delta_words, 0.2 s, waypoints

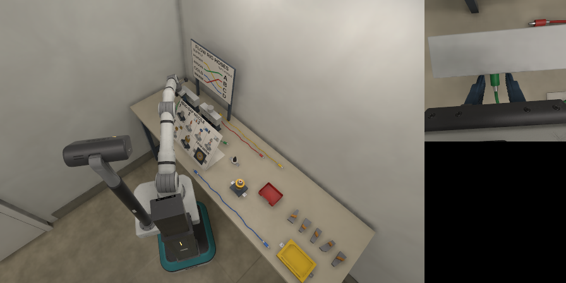R -216 1238 1285, 23 95 20, 66 0 -75, 35. Base. Camera 2195, 1 82 57, 100 -1 0

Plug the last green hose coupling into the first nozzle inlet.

R right 2 up 29 near 3 tipnear 1 tipleft 2 B500500500
